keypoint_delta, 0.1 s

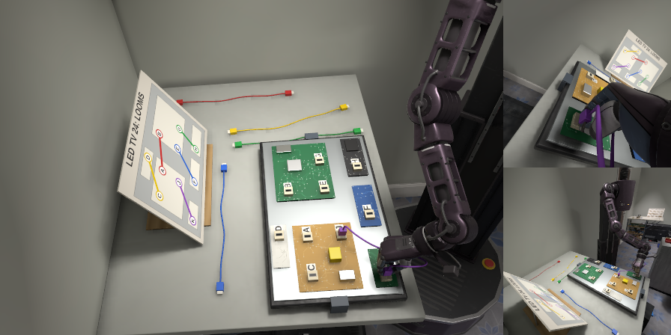R 254 968 452, -13 98 -12, -98 -11 17, 4, tips 6 26 103, 14 49 106, 5 38 53, -9 36 47, -19 36 42. Base. Camera 1040, -5 78 63, 100 6 0

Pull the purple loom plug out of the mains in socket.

R502507500495499502504500500t511535483i507465478r500500500l501500500 B500500500
